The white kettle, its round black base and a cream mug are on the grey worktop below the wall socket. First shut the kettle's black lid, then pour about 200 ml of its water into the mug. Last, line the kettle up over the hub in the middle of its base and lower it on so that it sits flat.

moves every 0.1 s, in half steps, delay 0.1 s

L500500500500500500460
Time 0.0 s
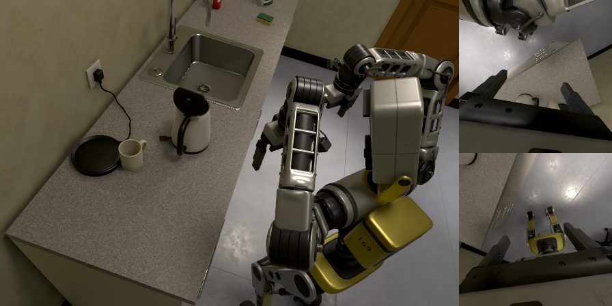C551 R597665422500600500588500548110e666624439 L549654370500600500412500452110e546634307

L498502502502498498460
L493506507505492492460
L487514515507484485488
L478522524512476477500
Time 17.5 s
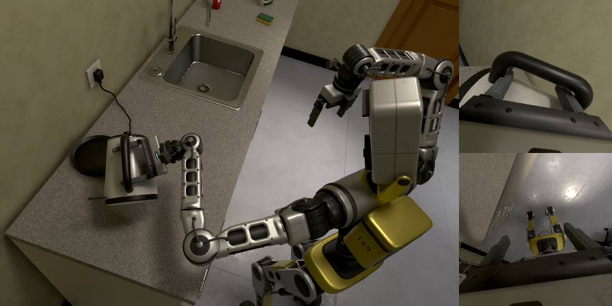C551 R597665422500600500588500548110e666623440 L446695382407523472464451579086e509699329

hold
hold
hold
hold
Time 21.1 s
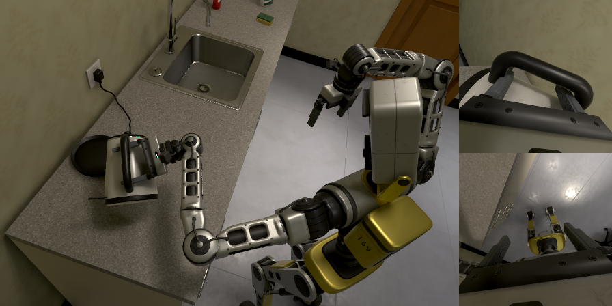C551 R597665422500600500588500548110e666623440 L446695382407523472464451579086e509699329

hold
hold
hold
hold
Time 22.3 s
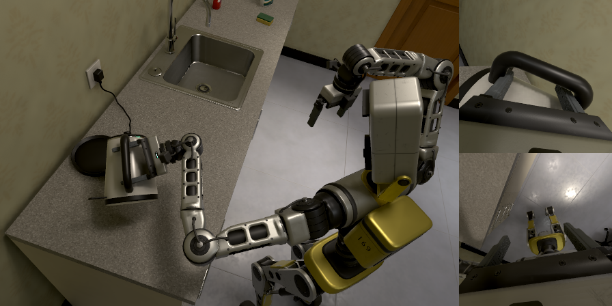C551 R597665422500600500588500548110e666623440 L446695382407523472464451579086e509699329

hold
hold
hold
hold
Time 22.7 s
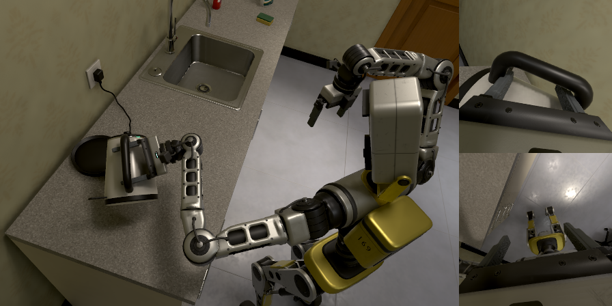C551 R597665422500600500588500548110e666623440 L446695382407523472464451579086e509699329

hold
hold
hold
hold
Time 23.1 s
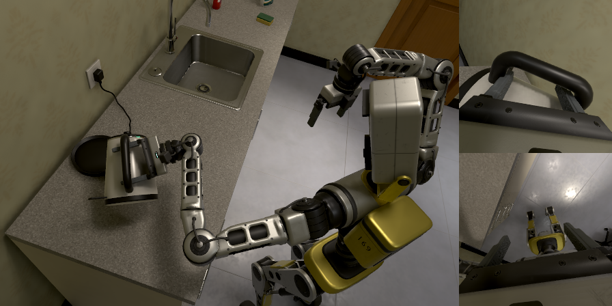C551 R597665422500600500588500548110e666623440 L446695382407523472464451579086e509699329

hold
hold
hold
hold
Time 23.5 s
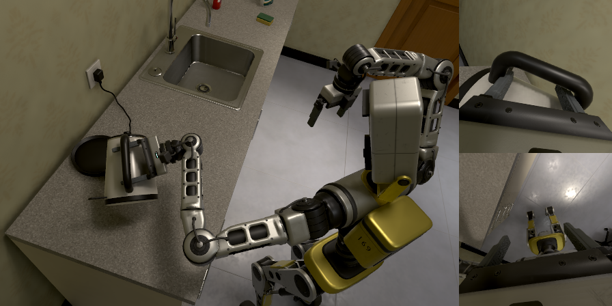C551 R597665422500600500588500548110e666623440 L446695382407523472464451579086e509699329

hold
hold
hold
hold
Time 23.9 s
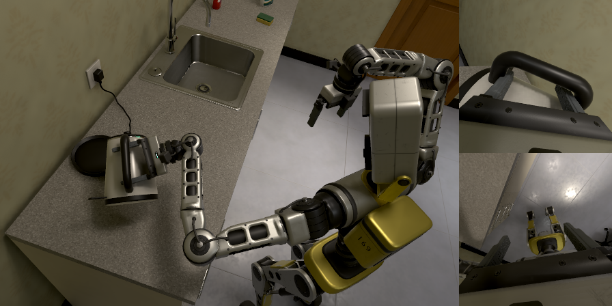C551 R597665422500600500588500548110e666623440 L446695382407523472464451579086e509699329

hold
hold
hold
hold
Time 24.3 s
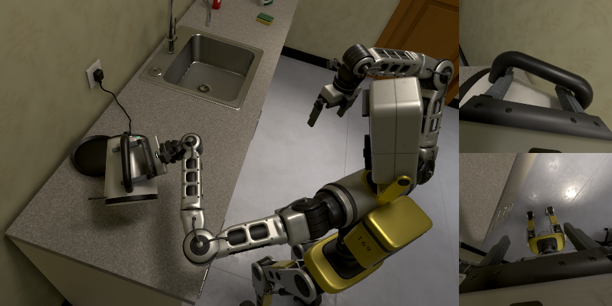C551 R597665422500600500588500548110e666623440 L446695382407523472464451579086e509699329

hold
hold
hold
hold
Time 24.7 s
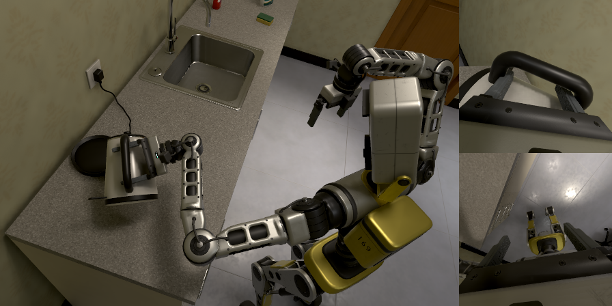C551 R597665422500600500588500548110e666623440 L446695382407523472464451579086e509699329

hold
hold
hold
hold
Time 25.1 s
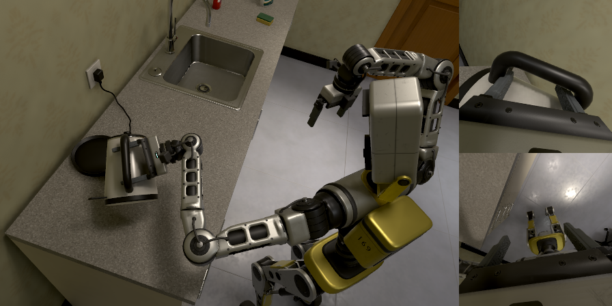C551 R597665422500600500588500548110e666623440 L446695382407523472464451579086e509699329

hold
hold
hold
hold
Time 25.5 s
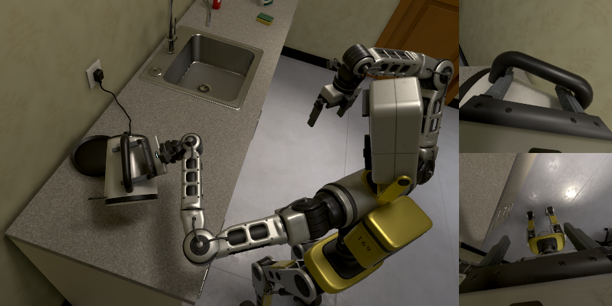C551 R597665422500600500588500548110e666623440 L446695382407523472464451579086e509699329

hold
hold
hold
hold
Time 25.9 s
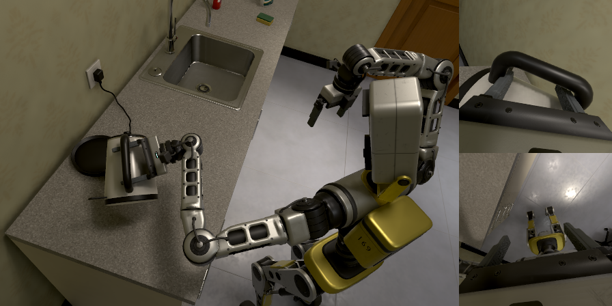C551 R597665422500600500588500548110e666623440 L446695382407523472464451579086e509699329

L502492504496500500500
L501490508492500499500
L501488514488500499500
L500484518484502499500
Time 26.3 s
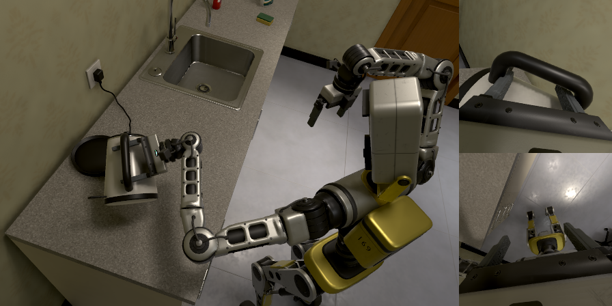C551 R597665422500600500588500548110e666623440 L445695384407522471463455581086e509700330

L500482518486502499500
L501484514488500499500
L501484510490500499500
L501484510492500499500
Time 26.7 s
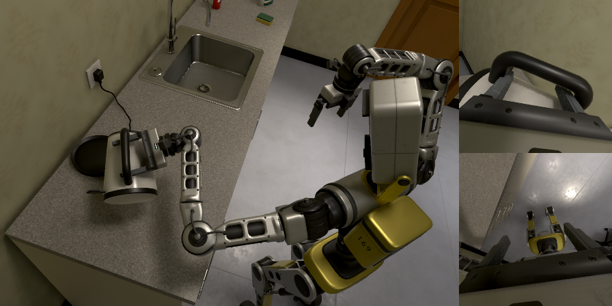C551 R597665422500600500588500548110e666623440 L445693387407521469463465586086e508702337

L501482508492500499500
L501484508492500499500
L501488506
L504490502498500500500
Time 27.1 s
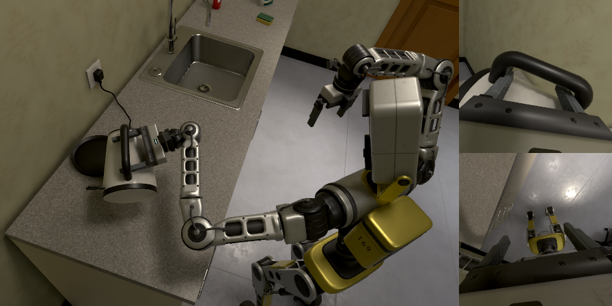C551 R597665422500600500588500548110e666623440 L444691389408520467463469588086e508702339

L504492500
hold
hold
hold
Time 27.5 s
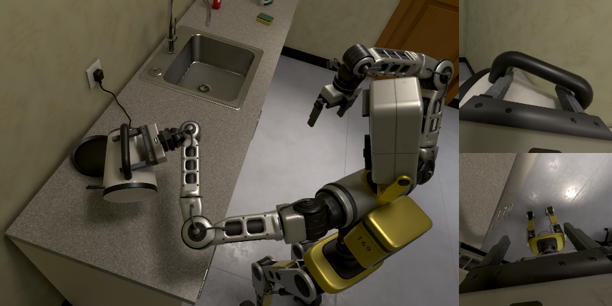C551 R597665422500600500588500548110e666623440 L444690389408520467462470588086e507702340

L502492502498500500500
L502490502496500500500
L504488504494500499500
L503488506494500499500
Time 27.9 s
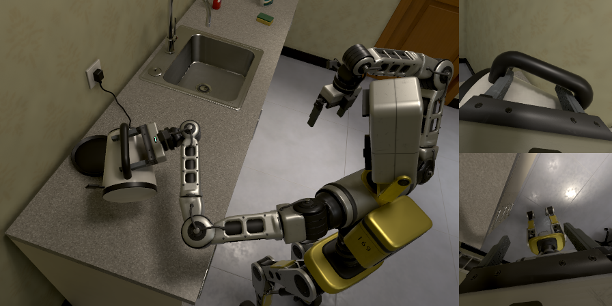C551 R597665422500600500588500548110e666623440 L444690390408520467462471588086e507702340

L503486506494500499500
L502486504494500499500
L502488504496500500500
L502492504496502500500
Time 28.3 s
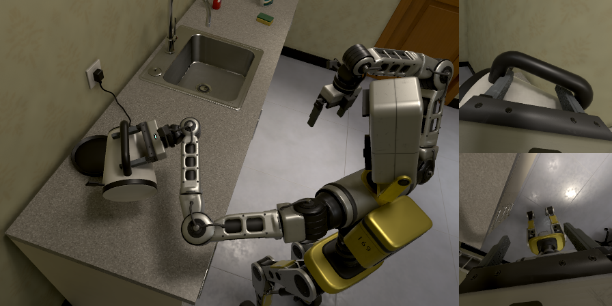C551 R597665422500600500588500548110e666623440 L444689391408519466462475589086e507702343

L504492502
hold
hold
hold
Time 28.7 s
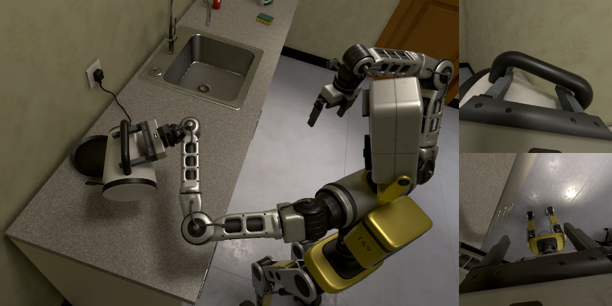C551 R597665422500600500588500548110e666623440 L444688391408519467463476590086e507702343

hold
L502492500
L502492502496500500500
L504490504
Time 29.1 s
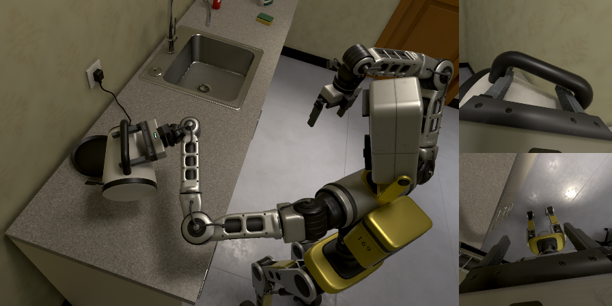C551 R597665422500600500588500548110e666623440 L444688391408519467463476590086e507702343

L504490504494500499500
L502490504
L502490504496500500500
L502490502496500500500
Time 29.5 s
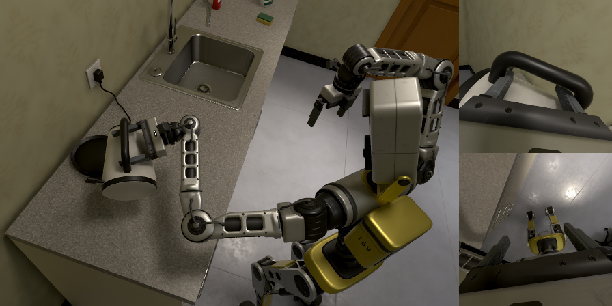C551 R597665422500600500588500548110e666623440 L444687393408519466463479590086e507702345

L504490502496500500500
hold
hold
hold
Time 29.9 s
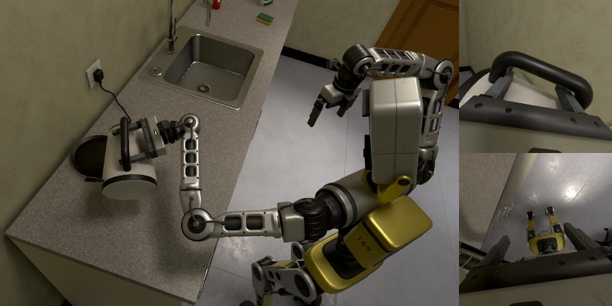C551 R597665422500600500588500548110e666623440 L444687393408518466462480590086e507702345

L502492500496500500500
L502492502
L502490504496500500500
L503490506494500499500
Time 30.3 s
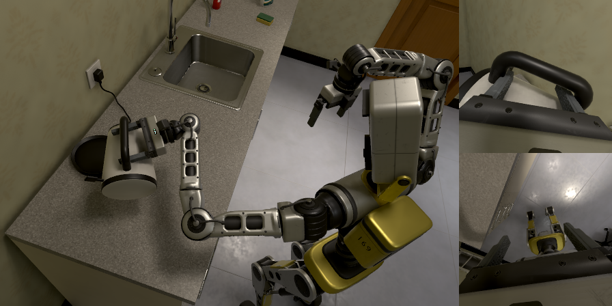C551 R597665422500600500588500548110e666623440 L443687393408518466462481591086e507702346

L504490504
L502492502496500500500
L502492500
hold
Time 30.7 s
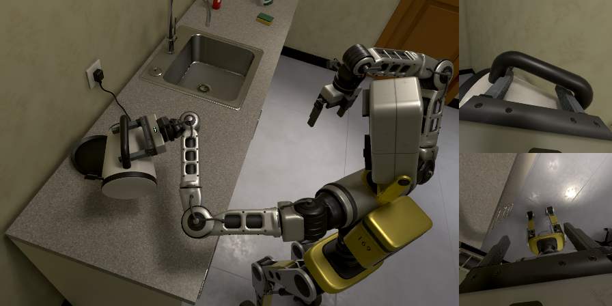C551 R597665422500600500588500548110e666623440 L443686394408518465462483591086e507702347

hold
hold
hold
hold
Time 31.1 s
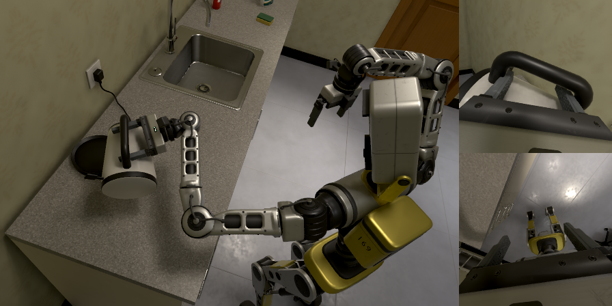C551 R597665422500600500588500548110e666623440 L443686394408518465462483591086e507702347

hold
hold
hold
hold
